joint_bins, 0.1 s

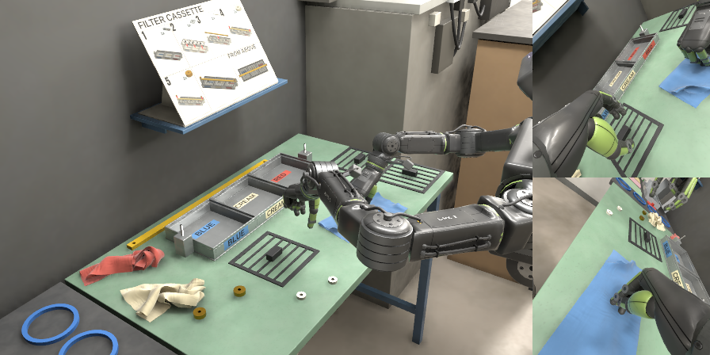R joints 56 38 -59 96 78 -66 -23, 490 -89 15, 0 0 -100, 35 94 0, 0, tips 16 52 123, 27 47 125, 5 39 121, -9 40 59, -21 40 53. L joints 102 55 -102 101 86 -46 15, 547 190 145, 7 -5 -100, -82 57 -8, 45, tips 15 -17 124, 24 -77 126, 6 -77 125, -10 -41 66, -22 -39 60. Torso joints 369. Base. Camera -14 1237 915, 48 -74 -48, -85 -52 -5

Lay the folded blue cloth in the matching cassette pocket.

128 128 128 128 128 128 128 0 128 128 128 128 128 128 128 128 128 128 129 127 128 129 127 128 128 128 128 128 128 128 120 128 128 128 128 128 128 128 128 128 128 128 128 128 128 128 128 128 128 128
